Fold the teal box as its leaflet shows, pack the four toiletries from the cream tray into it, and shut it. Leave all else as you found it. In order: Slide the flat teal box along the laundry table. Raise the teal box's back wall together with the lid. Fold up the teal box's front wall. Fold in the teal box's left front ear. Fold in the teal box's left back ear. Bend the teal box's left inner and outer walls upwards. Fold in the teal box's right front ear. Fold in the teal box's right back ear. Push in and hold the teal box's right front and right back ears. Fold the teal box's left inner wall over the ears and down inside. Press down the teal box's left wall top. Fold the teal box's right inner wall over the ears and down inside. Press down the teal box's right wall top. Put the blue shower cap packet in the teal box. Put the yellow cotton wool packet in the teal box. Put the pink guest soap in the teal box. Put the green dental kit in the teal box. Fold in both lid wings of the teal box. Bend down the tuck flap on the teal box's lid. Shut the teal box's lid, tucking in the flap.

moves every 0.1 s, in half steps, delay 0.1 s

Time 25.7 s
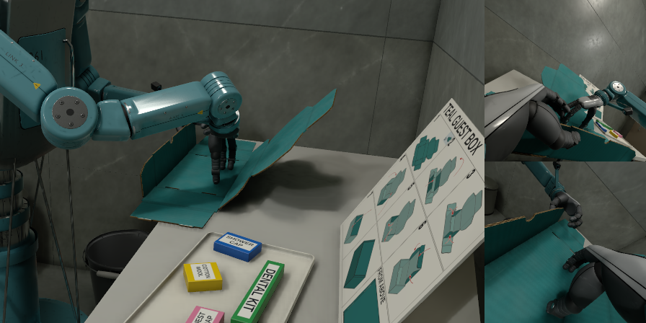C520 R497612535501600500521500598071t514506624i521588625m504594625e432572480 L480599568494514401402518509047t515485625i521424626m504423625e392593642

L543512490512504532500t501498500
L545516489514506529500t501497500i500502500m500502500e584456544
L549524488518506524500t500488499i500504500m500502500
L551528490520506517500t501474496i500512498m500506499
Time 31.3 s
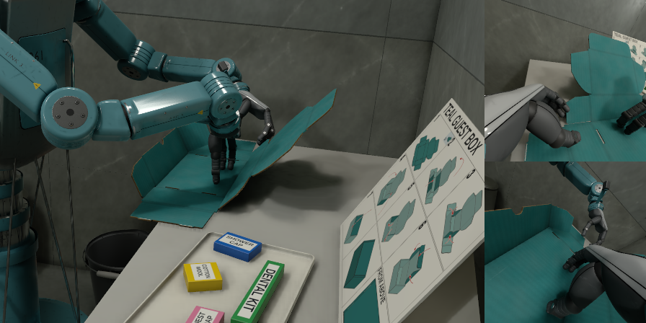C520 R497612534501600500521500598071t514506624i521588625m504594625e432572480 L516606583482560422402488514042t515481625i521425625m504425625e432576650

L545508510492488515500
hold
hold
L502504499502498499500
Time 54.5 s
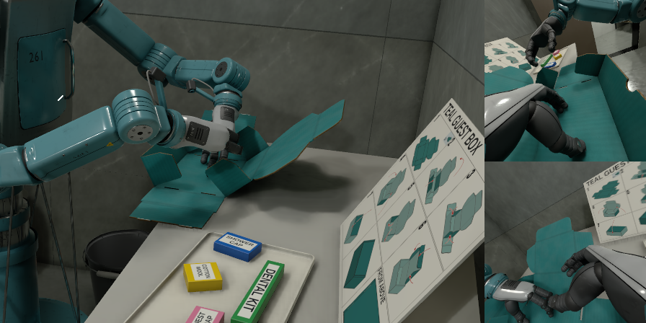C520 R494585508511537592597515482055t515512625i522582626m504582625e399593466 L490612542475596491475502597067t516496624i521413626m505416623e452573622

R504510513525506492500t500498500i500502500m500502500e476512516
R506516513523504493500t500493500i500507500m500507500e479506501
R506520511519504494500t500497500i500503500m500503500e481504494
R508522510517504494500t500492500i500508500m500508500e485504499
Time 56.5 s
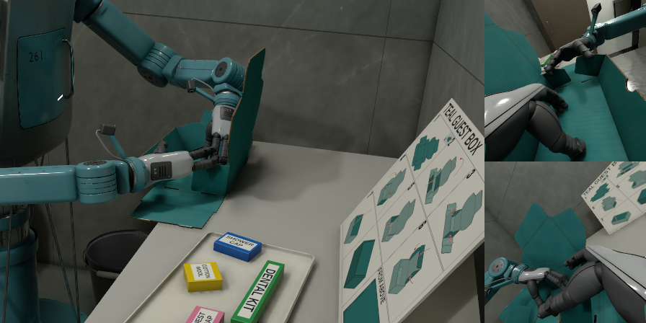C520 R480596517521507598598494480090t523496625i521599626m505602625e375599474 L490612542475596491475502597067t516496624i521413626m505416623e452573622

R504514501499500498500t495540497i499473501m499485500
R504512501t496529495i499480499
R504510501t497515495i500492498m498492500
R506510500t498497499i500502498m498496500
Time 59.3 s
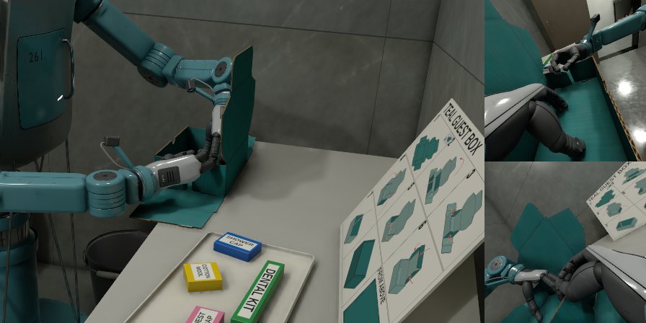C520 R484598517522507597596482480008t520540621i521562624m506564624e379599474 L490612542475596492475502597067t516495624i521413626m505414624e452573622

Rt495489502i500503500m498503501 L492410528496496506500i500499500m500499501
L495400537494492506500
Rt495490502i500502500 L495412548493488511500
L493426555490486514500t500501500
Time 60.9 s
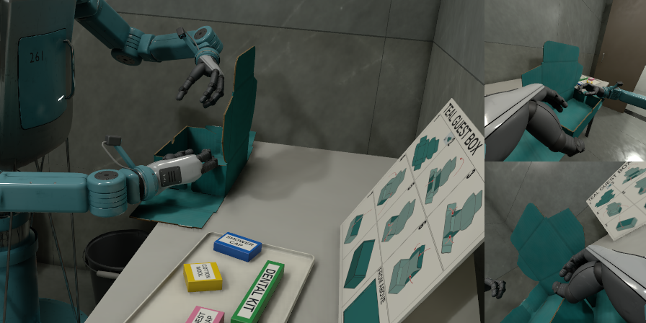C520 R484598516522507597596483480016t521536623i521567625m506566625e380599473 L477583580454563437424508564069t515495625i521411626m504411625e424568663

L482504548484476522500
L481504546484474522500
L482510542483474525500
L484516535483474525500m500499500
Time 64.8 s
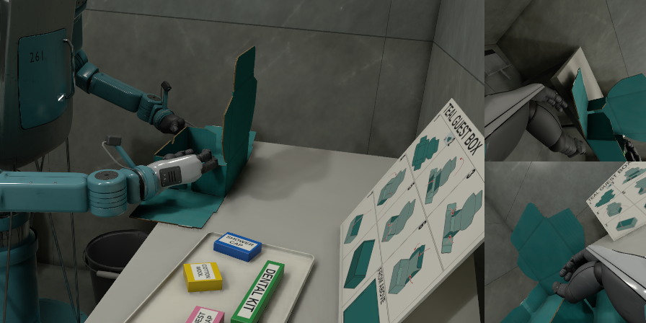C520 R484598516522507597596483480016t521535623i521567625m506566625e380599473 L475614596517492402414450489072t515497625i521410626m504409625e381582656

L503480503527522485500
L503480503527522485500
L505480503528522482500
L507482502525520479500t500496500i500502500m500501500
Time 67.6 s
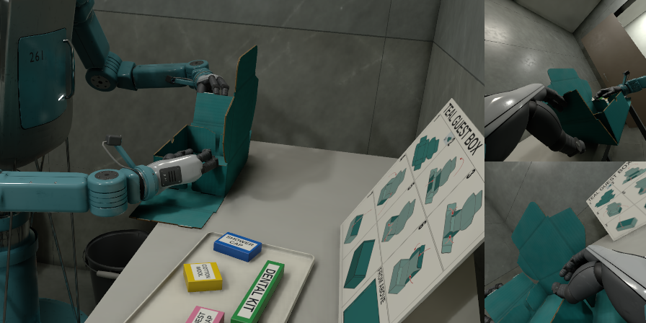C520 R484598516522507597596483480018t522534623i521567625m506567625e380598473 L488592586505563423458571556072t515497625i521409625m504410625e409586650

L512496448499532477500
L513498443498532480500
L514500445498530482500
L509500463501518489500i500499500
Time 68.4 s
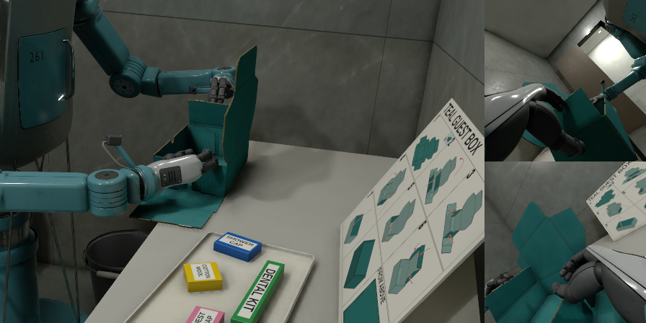C520 R484598516522507597596482480018t522534623i521567625m506567625e380598473 L491590571494562422494578562073t515497625i520408625m504410625e428586639

L513522464496526489500
L514524460501528489500i501500500
L510524465510522491500i500501500
L504526473522514491500t501499500i500502500m500501500
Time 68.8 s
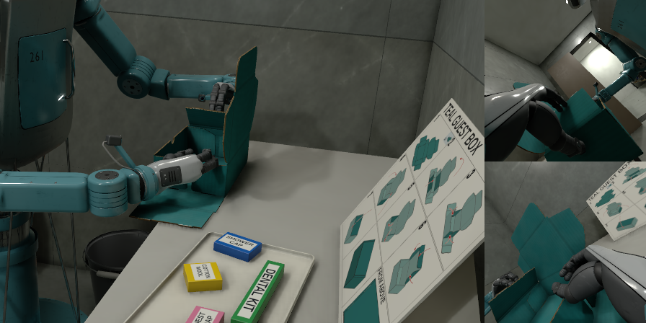C520 R484598516521507597596483480018t522534623i521567625m506567625e380598473 L492593566487561422507579561073t515497625i521409625m504411625e436584632

L502526480531506492500t501491500i500507500m500504500
L500524487535502493500t501478499i500515500m500508499
L501524489535500493500t501483499i500511500m500507499
L499524490532500494500t500489499m500507499e509488514
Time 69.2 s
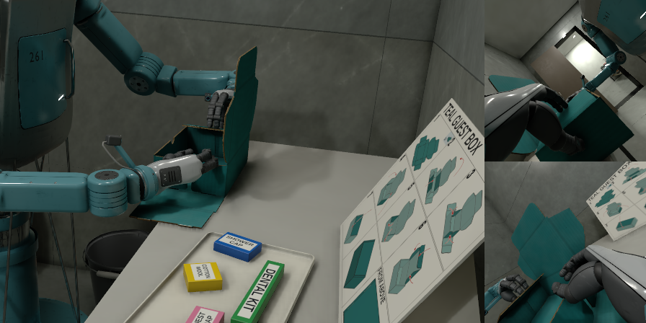C520 R484598516522507597596482480018t522535623i521567625m506567625e380598473 L493598562486576436516565574063t515491625i521415626m504413625e440581631

L499524490527500493500t500498500i500501500m500502501
L499524490525500494500t500502500
L499522492523500494500
L501518496524500496500t500495500i500505500m500505500
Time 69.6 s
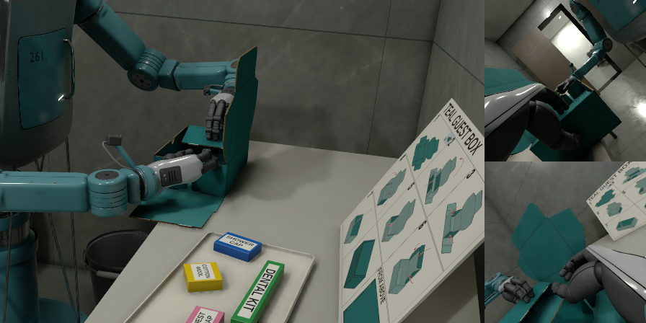C520 R484598516522507597596483480018t522534623i521567625m506567625e380599473 L493603562490588454519547586054t515487624i521419626m504418625e442579633

L501514497524500496500
L501512497524500496500t500494500
L501512497523500494500t500494499i500505499m500504499
L502510499523500494500t500494499m500504499
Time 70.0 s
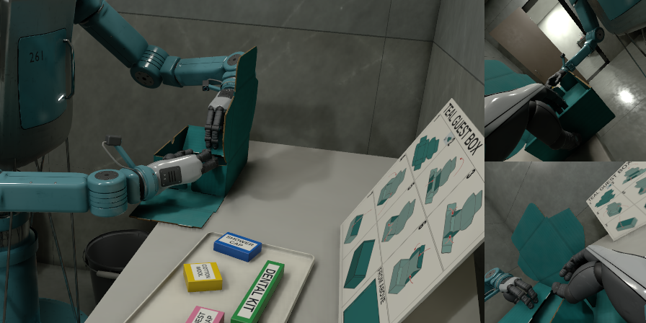C520 R484598516522507597596483480018t522535623i521567625m506567625e380599473 L493606562493595470521530593047t515484624i521422626m504422625e444576633

L502510499525500494500i500504500m500504500
L502510499526498496500t500496500i500504500
L502508499526498496500t500496500m500503500
L502510499524500496500t500496500i500504500m500503500
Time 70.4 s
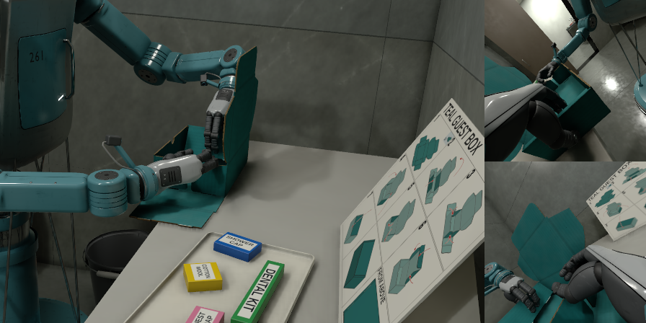C520 R484598516522507597596483480018t522534623i521567625m506567625e380599473 L493607563497599486521515597040t515480624i521426625m504426625e447574633

L502508499522500495500t500496500i500504500m500504500
L503508501516500497500i500504500
L503506503t500496499i500504499m500504500
L502506506t500495499i500504499m500504500
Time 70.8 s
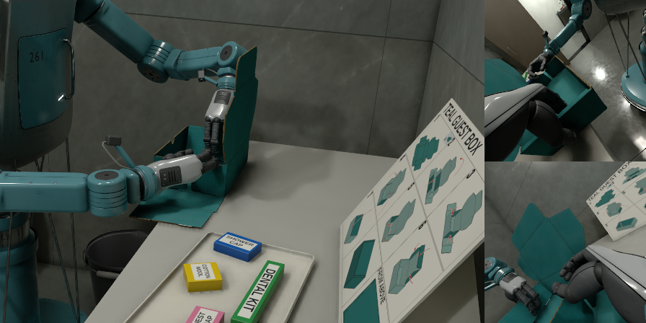C520 R484598516522507597596483480018t522535623i521567625m506567625e380599473 L493609563501600503521497598032t515476624i521430625m504429625e450572631

L502504506502500499500t500495499i500504499
L503504503t500495499i500504499m500503499
L503504503502500499500t500495499i500505499m500504499
L504504505t500494499i499506499
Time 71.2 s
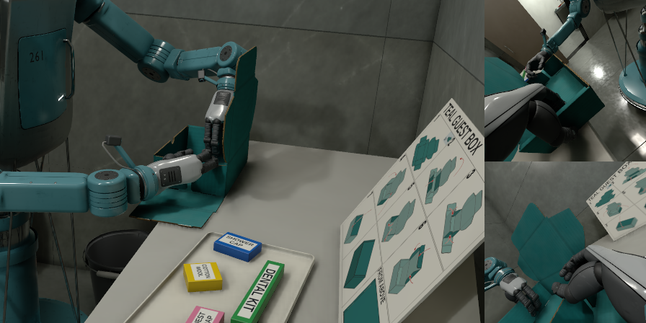C520 R484598516522507597596483480018t522534623i521567625m506567625e380599473 L493609564501600505521495598025t515472623i521432624m504432625e450572631

L504504507502500499500t501494499m500505499
L504506507t501493499i499507499
L504506507503500501500t501493498i500508498m500506498
L502506508497500503500t501492498i500508498
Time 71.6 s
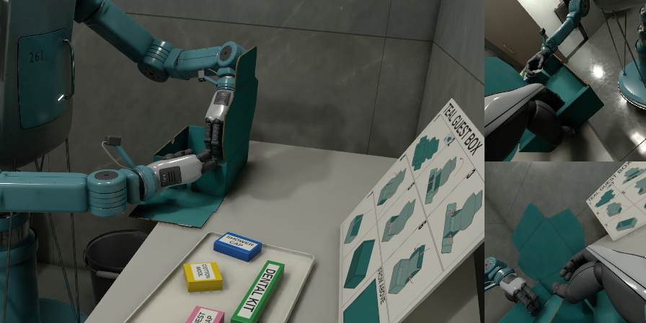C520 R484598516522507597596482480018t522534623i521567625m506567625e380599473 L493609565502600505521495598023t515470623i521433625m504432625e450572632

L502506508490500503500t501492498i500509498
L505504509486500502500t501491498i500510498m500506499
L504504507484500503500t501490497m500507498
L504502507484498503500t501489497i499511497
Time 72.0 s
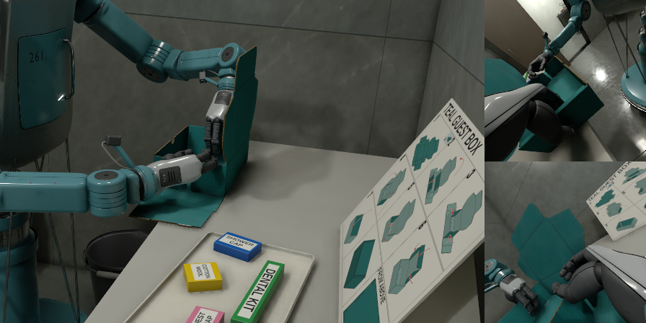C520 R484598516522507597596482480018t522534623i521567625m506567625e380599473 L493609565500600499522501598022t516469623i521433625m504432625e448573633

L504502507485498505500t501487496i499514496m500510497
L504502505485500505500t501487496i499515496
L504502505484500503500t501486496m500511497
Lt501485495i500515495
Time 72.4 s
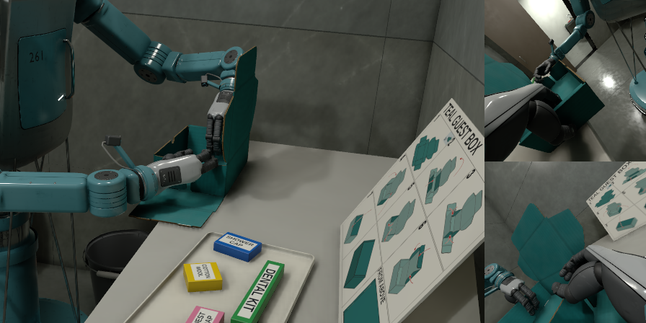C520 R484598516522507597596482480018t522534623i521567625m506567625e380599473 L493609565497599488521513597020t515468623i521434625m504433625e446574634

L503502503496500501500t502483495i500516495m501511496
Lt502482494i499516494m501511496
L502500499498500501500
Lt502481493i499515494m500509496
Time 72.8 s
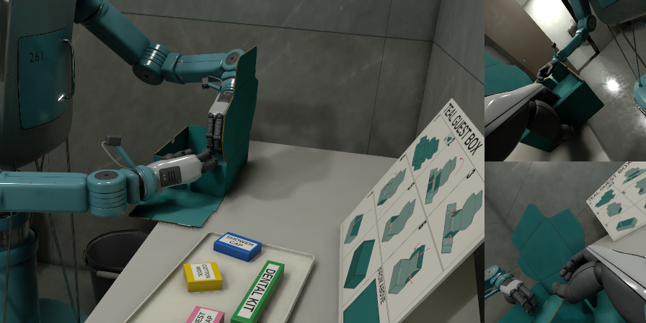C520 R484598516522507597596482480018t522534623i521567625m506567625e380599473 L493609566497599484521517596013t515466622i521438624m504437625e445575635

Lt502480493i500514495m500508497
Lt502480492
Lt502479492i500512496m500506499
L500504494506500498500t503477490i499513495m500507498
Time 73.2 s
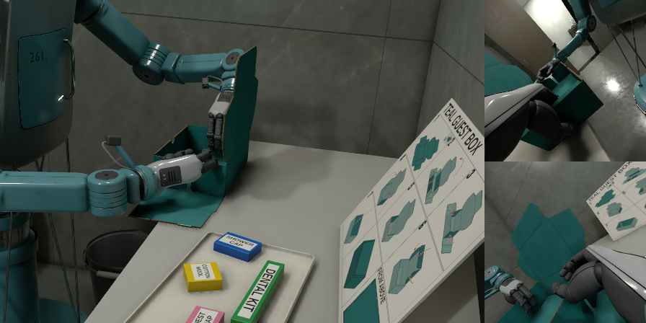C520 R484598516522507597596482480018t522534623i521567625m506567625e380599473 L494609567497599483521517596004t515463622i521444623m504443623e445575635

L499508492514500498500t503475489i499515494m500508497
L499512490520500498500t503474488i498516493m501508496
L499516490524500496500
L499518492518500496500t501487495i500507497m500504498
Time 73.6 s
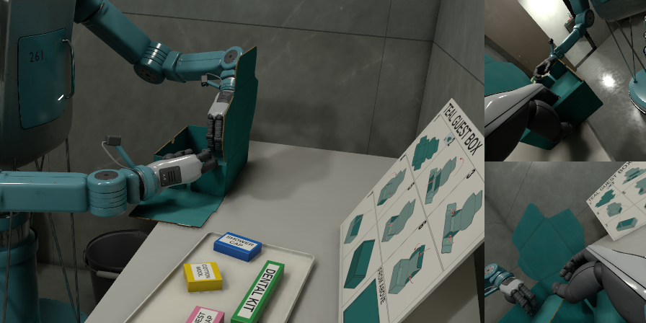C520 R484598516522507597596482480018t522534623i521567625m506567625e380599473 L494610566498600492521508597004t515463622i521445623m504444624e447574634

Lt501500500i502499500m499499501
Li502498501m499498501
Lt500500499i501497501m500497501
Lt500500499i501497500m500497500
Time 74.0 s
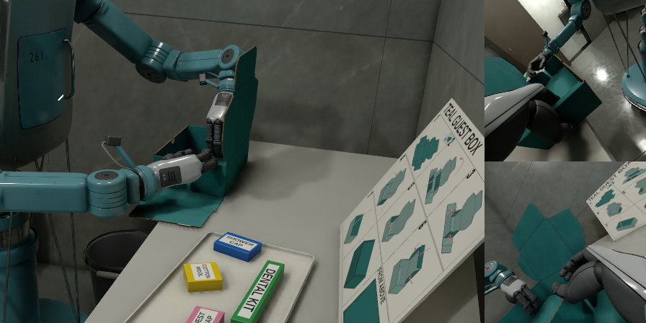C520 R484598516521507597596482480018t522534623i521567625m506567625e380599473 L493611566500600500521500598006t515465623i521444623m504444624e448573633

Lt500502500i501496500m500496500
Lt500502500i500498500
hold
hold
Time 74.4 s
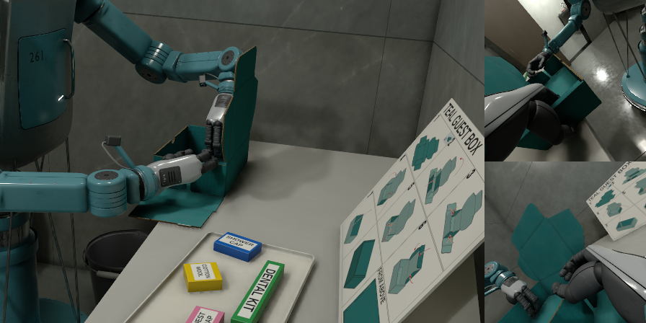C520 R484598516522507597596482480018t522534623i521567625m506567625e380599473 L493612566500600499521501598014t515468623i522440624m504439624e448573633

Lt500499500
L502484499t500504501i500495501m500494501
L503460501t500502501i500496501m500496501
L503442501498500501500t500508501i500490501m500492500
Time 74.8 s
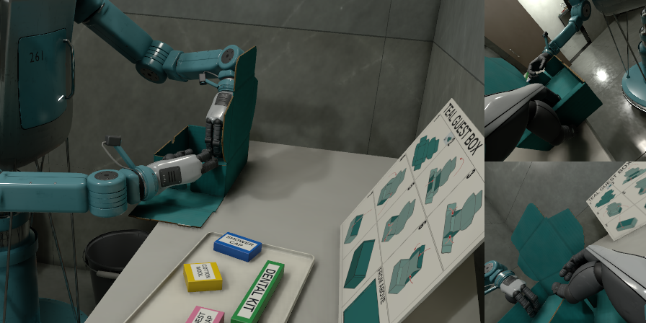C520 R484598516522507597596482480018t522534623i521567625m506567625e380599473 L493609566500600499521501598018t515470623i521438624m504436625e448573633

L503438501496502501500t500503501i500495501m500497500
L503438501t500507500i500493500m500494500
L503440501496500501500t500502500i500497500m500498500
L503456510499500503500t500506500i500494500m500494500
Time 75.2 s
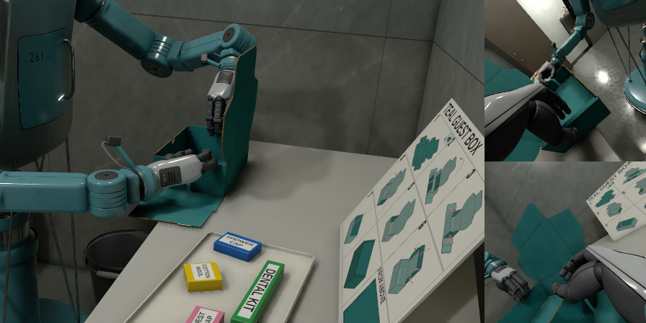C520 R484598516522507597596482480018t522534623i521567625m506567625e380599473 L493597566500600497522502598029t515475624i521431625m504431625e451569634

L507480523503500501500t500502500i500498500m500498500
L508498531504500501500t500506500i500495500m500494500
L508504531504500499500t500505500i500496500
L506508523504500499500
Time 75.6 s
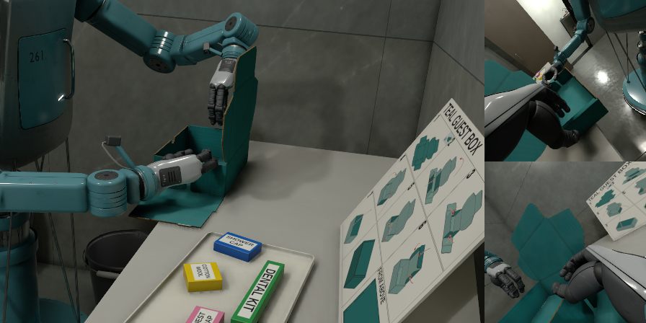C520 R484598516522507597596482480018t521534623i521567625m506567625e380599473 L494591570500600498522502598039t515480624i521426625m504426625e452566636

L504516511
L503520503
L503522501
L503522501
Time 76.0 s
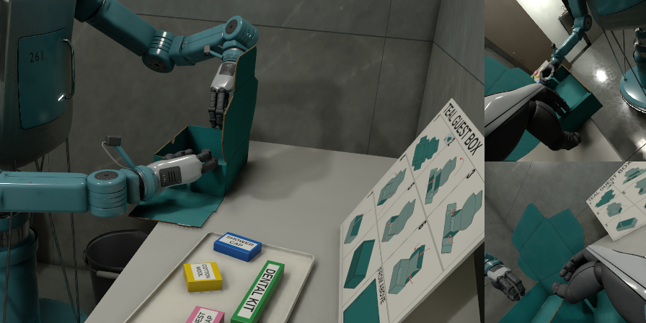C520 R484598516522507597596482480018t521534623i521567625m506567625e380599473 L495594573500600500522500598046t515484624i522423625m504423625e451567638

L501526504
L502532506m501499502
L502540508i499498501m501498502
L502540508
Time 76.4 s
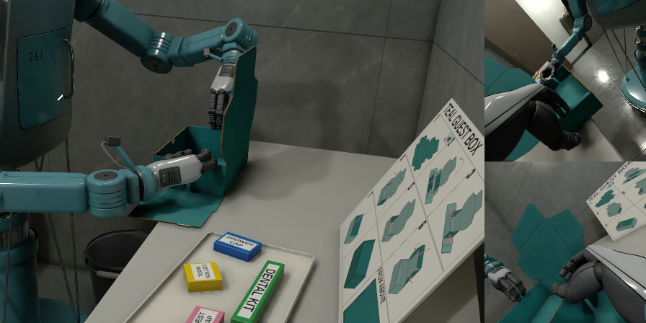C520 R484598516522507597596482480018t521534623i521567625m506567625e380598473 L495595573501600497522503598046t515484624i522423625m504423623e450567638

Lm500498503
Lm500498504
Li499498501
Lm500497505
L500516500i499497501
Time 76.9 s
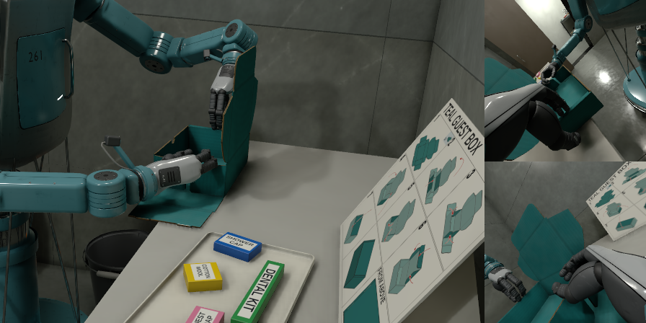C520 R484598516522507597596482480017t521534623i521567625m506567625e380599473 L495595573501600495522504597046t515484624i521423625m504423623e449568639

L499480490511498503500m500496504
R498516507 L496462468t500502501i500496500m501494504
R498506507 L492460444506498500500t500500501i500501499m500499500
R498494507 L488486426504496501500t500504500i501498499m500498498
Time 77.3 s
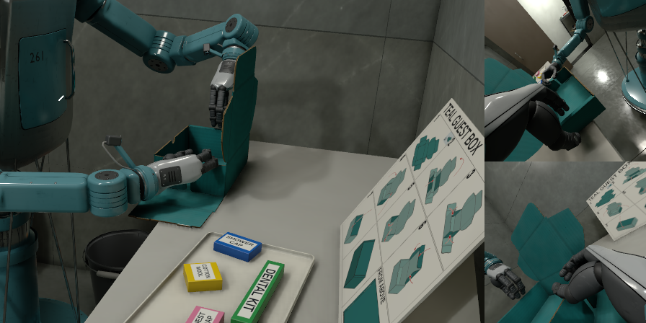C520 R484598516521507597596482480018t521534623i521567625m506566625e380599473 L495592572500600498521502598048t515484624i520421626m504421627e452566637

R497482505i500501500 L487512414502496499500t501499500i501502500m500502498
R492478490506502504500 L486538418t501504500i500496500m500497498
R486478469507504508500 L487558435502498499500i500497500
R474488447511508513500t500495501i500504501m500505501 L491576459t500503500
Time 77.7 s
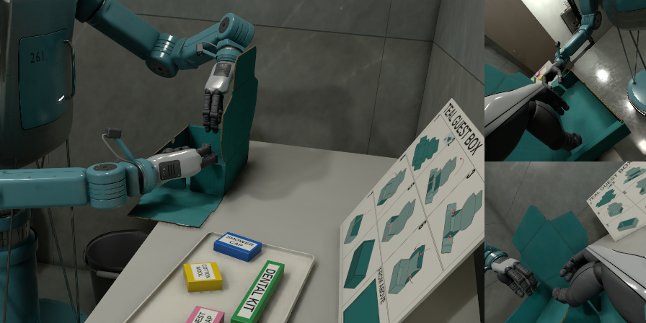C520 R484595516522507597597485479025t515527624i521567625m504567625e378598471 L492592554500600501519499598051t515486625i521420626m504419626e455568626

R464498430514512517500t500498501i500502501m500502501 L495584478
R452508431517512520500t500493500i500506500m500506500 L499578492
R443516443518514522500t500497500i500503500m500503500 L499562498
R437524455521516525500t500495500i500504500m500504500 L500548500
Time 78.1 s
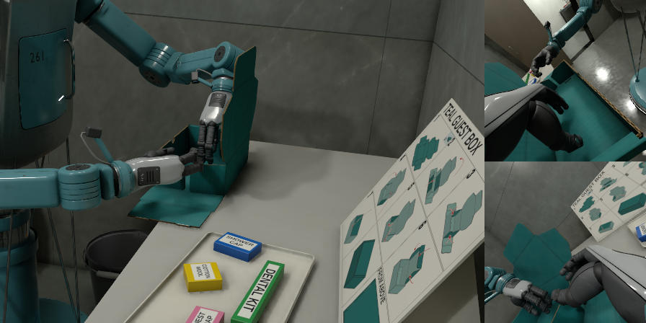C520 R476593503529501596596499471032t515524625i521571626m504571625e368596465 L490609548500600502518498598057t515489625i521417625m504417625e452573622

R434528467521516525500i500504500m500504500 L500538500
R434530471521516525500t500495500i500505500m500505500 L499538503
R434530473521516527500i500505500m500505500
R434530473521516527500t500496500m500503500 Li499497501
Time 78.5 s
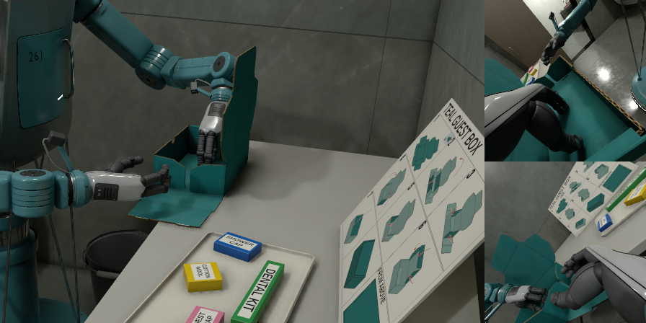C520 R463598495540493591590520462043t515519625i521576626m504576625e350592464 L490612547501600500518500598057t515490624i522420625m504418625e450575621

R434530473521518525500t500498500i500502500m500503500 Li499496501m500498501
R434530473521518525500t500495500i500504500m500503500 Li499495501
R435528475521516527500t500490500i500509500m500508500 Lt500497500m500497501
R453520480515512520500t500488500i500511500m500510500e453464498 Li499494501
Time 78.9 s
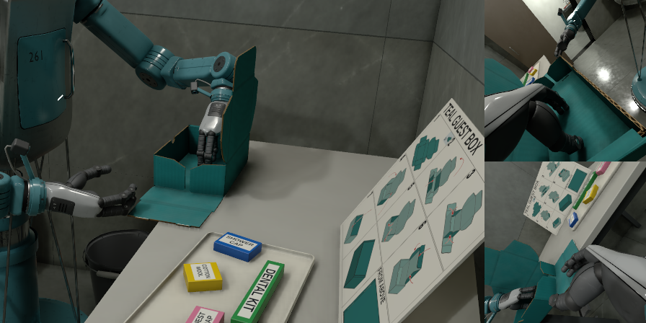C520 R448604489554489584579543455051t515515625i521580626m504581625e333584466 L490612547501600500519500598057t515491624i522420625m504418625e450575621

R480510490e480482496 Lm499497501
R499504498503500501500 L500538506504498501500t499497500i499493501
Lt499497500
Li499492500m500497501
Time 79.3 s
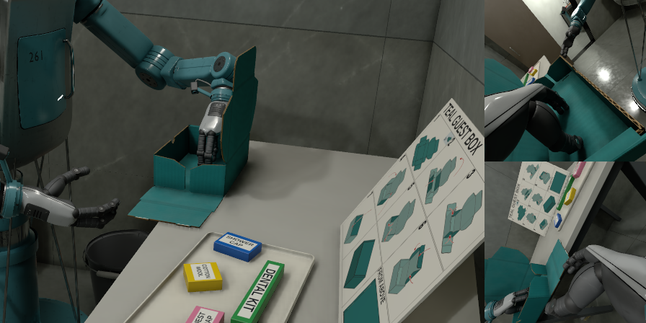C520 R442606487559488580572553455072t515503625i521591626m504590625e327580466 L490612547500600499518501598057t515490624i521419625m504418625e450575621

R511522509 Lt500497500
R525550525500502500500 Li498492500
R538556532
R547540527498500501500 Li498492500
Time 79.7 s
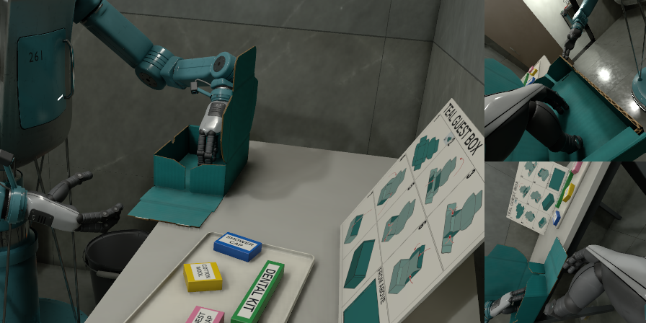C520 R444611489559487580572553455073t515503625i521591626m504590625e330583470 L490612548501600499518500598057t515490624i521419625m504417625e450575621

R544518513494496502500 Lt500497501
R537500503488492502500 Li499492501
R525490498481488500500
R513484496474484498500
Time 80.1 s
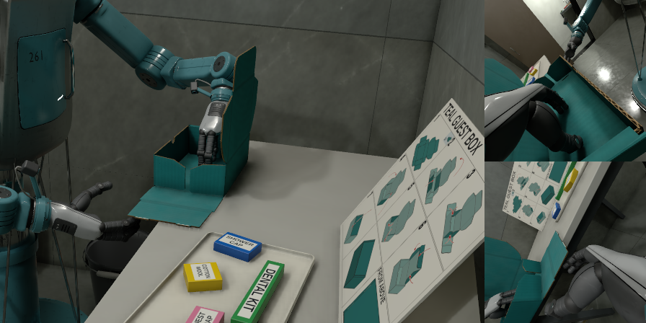C520 R452616493557491582573551455073t515503625i521591626m504590625e338588468 L490612548501600500518500598058t515489624i521417625m504417625e450575621

R507482496472480499500 Lt499497500i499493500m499498501
R504482494470478499500
R504482494468478498500
R504482494467478496500t500499500i500501500
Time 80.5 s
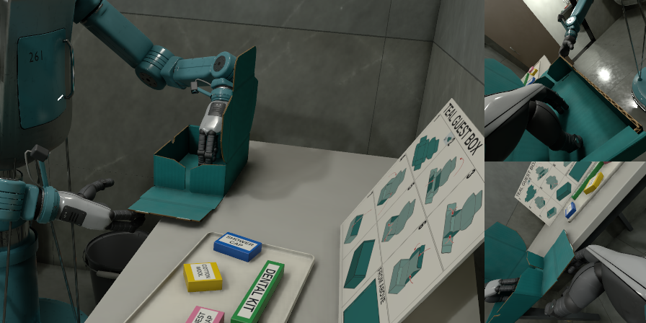C520 R453613493545507589580541456073t515503625i521591626m504590625e342583453 L490612548501600499518500598057t515489625i521417626m504417625e450575622

R506484494468480494500t500501500i501500500m500499500
R508486491470482491500t501507500i500496500m500497500 Lt499498500i500493499
R510486491470484487500t501516500i500490500m500495499 Lm499499501
R511488488471486482500t501525498i500484500m500491499
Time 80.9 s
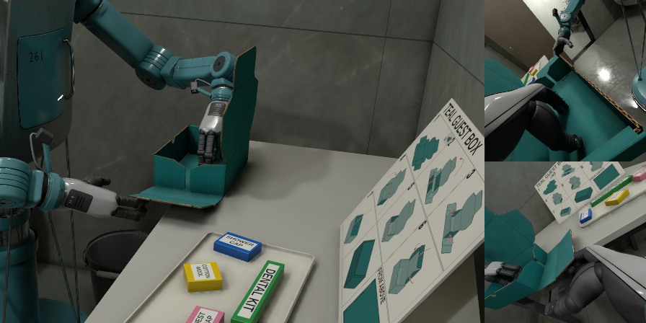C520 R453610491533526591588527460071t515504625i521590626m504589625e346578443 L490612548501600499518500598058t515489625i521417626m504417625e450575622

R511490488472488478500t500514499i500489500m500494500 Li500496500
R511492488472488478500t499493500i501501500m500499501
R513492489470488480500t499484501i501510500m500505501 Li501497500
R513490489470488480500t500491500i501507499m500501500 Lt499496500
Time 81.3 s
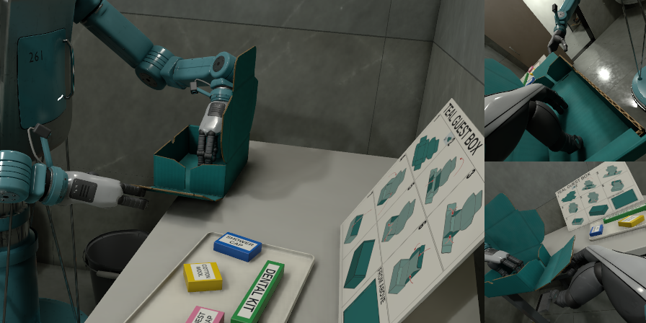C520 R454608489530539587593508465042t516523624i521577626m504582625e348575439 L490612547501600500518500598059t515490624i520414625m504417625e450575621

R511490490470486478500t500496500i501506499m500501500 Li501498501
R512490492472486478500t500497500i501504499 Li501499501m499498502
R513488496472488478500t500497500i500504500m500501500
R515484499474490477500i500503500 Li501499500m499497502
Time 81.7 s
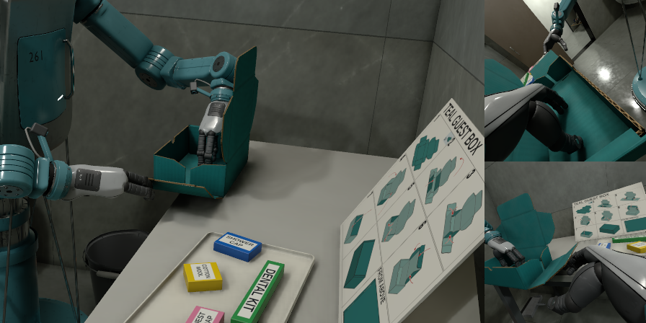C520 R456606486529555579596484476061t515510625i521587625m504585625e351572435 L490612547501600500518500598059t515490624i521415625m504418625e450575621

R514482504473488475500 Lt499495500i501500500
R515480508475488475500t500499500m500501500
R518480511477486474500i501500500 Li501501500
R519482513479484475500t500499500m500501500
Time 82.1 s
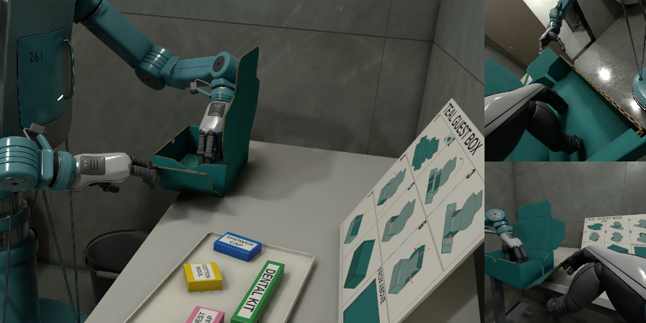C520 R458602487534564569592463489064t515508624i521589625m504586625e353571433 L490612547501600500518500598059t515491624i521415625m505418625e450575621

R521484512481482475500t500499500m500501500 Lt498494500
R522484516483480474500 Li501502501m498496502
R523484518487478473500t500498500i500502500m500502500
R523484520487476473500t500499500i499501500m500501500 Lt498493500
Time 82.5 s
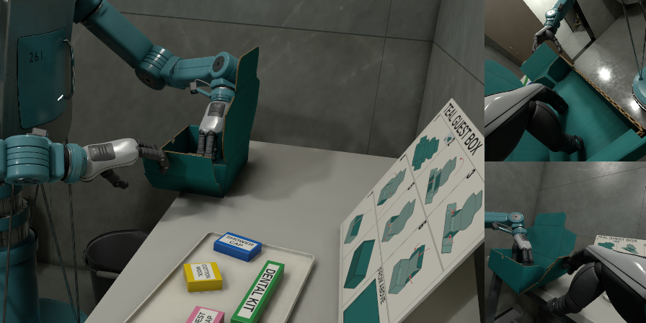C520 R461599489537566565585448504065t515507624i522588625m504586625e357575435 L490612547501600500518500598059t515491624i521415625m505418625e450575621

R526486521487474475500t500497500i499504500m500503500 Li501503500
R529486524490472476500t500499500i500502500m500501500 Lm499496501
R530488528491470478500t500497500i500505500m500503500 Lt499494500i500502500m500501500
R531488530491470478500 Lt500491500i499504500m501503500
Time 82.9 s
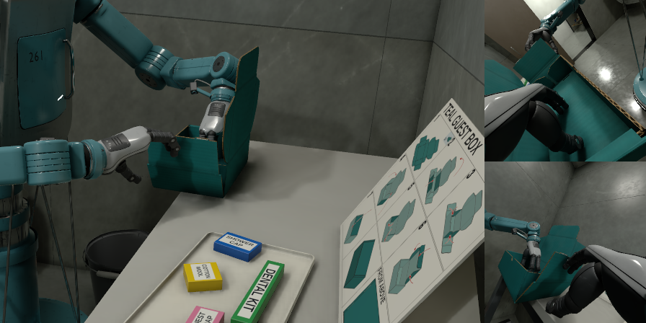C520 R467594494538564566568432527069t515505625i521589625m504589625e364583442 L491612547501600499518501598060t516491624i522415626m503417625e450575622

R532492534491470480500i500505500 Lt500489500i499506500m501504500
R534496539491470480500
R536498545491468480500i501502500
R538500546492468482500
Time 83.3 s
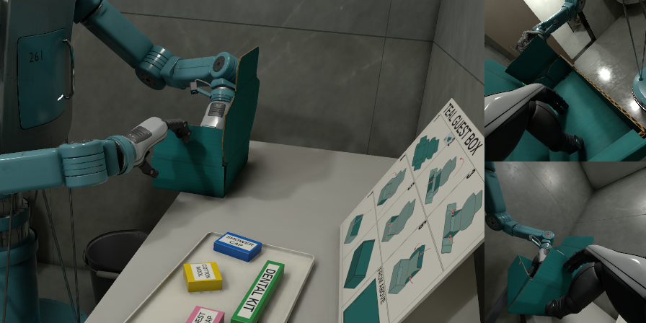C520 R472592502533563570549425544074t515503625i521593625m504591625e378587447 L491612547501600500518500598059t516491624i521416625m504418625e450575621

R530502534494476487500i501500500 Lt500490499i500504500m500502500
R516502516
hold
R503502501500500500500i500501500 Lt500491500m500501500
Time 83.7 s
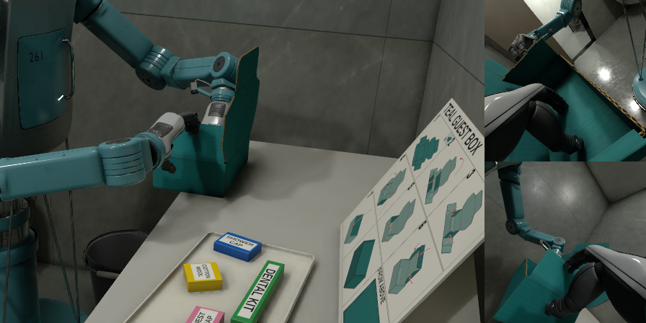C520 R477592509527563573533423554073t515503625i521592625m504591625e390588451 L491612547501600500518500598060t516491624i521416625m504418625e450575621

Ri500499500 Lt500492500i500503500
R504504501 Lt499494500i500502500
R513510506499492498500
R523520518499478492500 Lm500500501
